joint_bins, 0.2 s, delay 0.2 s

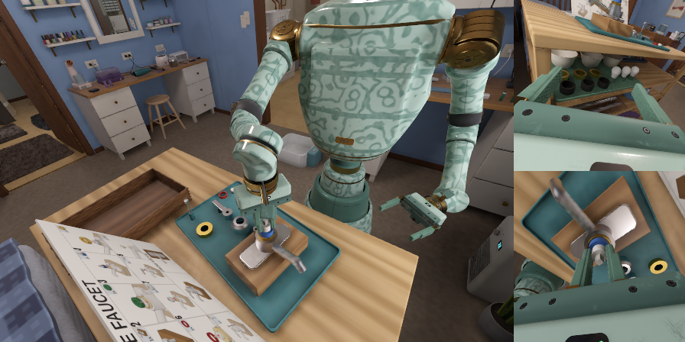R joints 65 7 -47 66 94 -134 -138, 566 -90 139, 0 1 -100, 74 -68 0, 22. L joints -32 18 1 92 -58 59 -148, 270 210 -26, 74 -67 -7, -67 -74 6, 110. Torso joints 353. Base. Camera 867 89 567, -67 -42 -61, -47 88 -8

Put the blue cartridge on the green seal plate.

128 128 128 127 127 130 127 36 128 128 128 128 128 128 128 255 128 128 128 128
